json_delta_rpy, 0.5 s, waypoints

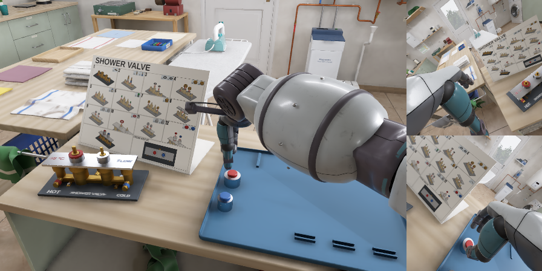R 812 -259 102, 0 0 -100, 99 11 0, 49, tips 21 24 153, 34 93 155, 9 93 155. L 673 348 315, 0 0 -100, -100 0 0, 119, tips 21 14 152, 30 -130 154, 6 -130 154. Camera 165 -341 547, 84 19 -51, 22 -98 -1

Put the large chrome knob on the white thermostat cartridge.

{"right": {"position": {"x": 2.7, "y": -13.0, "z": -2.2}, "rotation": {"roll": -0.2, "pitch": -0.1, "yaw": -0.1}, "thumb": {"thumb_x": 0.1, "thumb_y": -0.5, "thumb_z": -0.2}, "index": {"index_x": 0.0, "index_y": 0.1, "index_z": 0.0}, "middle": {"middle_x": 0.0, "middle_y": 0.1, "middle_z": 0.0}}, "left": {"position": {"x": 0.0, "y": 0.7, "z": -0.7}}}
